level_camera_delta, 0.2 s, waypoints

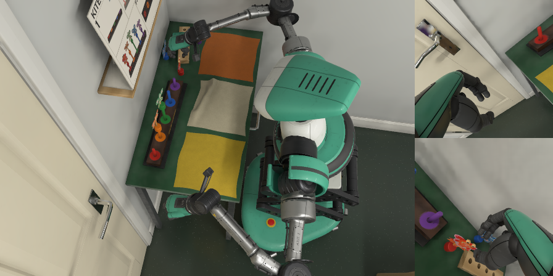R -153 1395 1096, -1 97 24, -100 -2 5, 26, tips 15 26 124, 24 67 125, 7 68 126, -10 40 66, -22 39 60. L -125 1360 407, 0 100 0, 98 0 -20, 26, tips 15 -26 124, 24 -67 126, 7 -67 125, -10 -41 66, -21 -39 60. Base. Camera 2293, -2 89 45, 100 2 0

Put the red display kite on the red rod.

R500501499500500500498t500502500i500498500m500498499l500500499 L500500500500500500499t500500500i501500500m500500500r500500500l500500500 B500500500
